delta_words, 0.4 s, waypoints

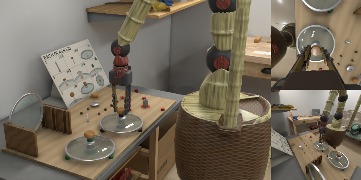R -58 667 1471, 0 100 0, -94 0 33, 40. Base. Camera 772, 0 37 93, 100 -1 0

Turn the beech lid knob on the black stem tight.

R down 1 cw 49 close 6 B500500500
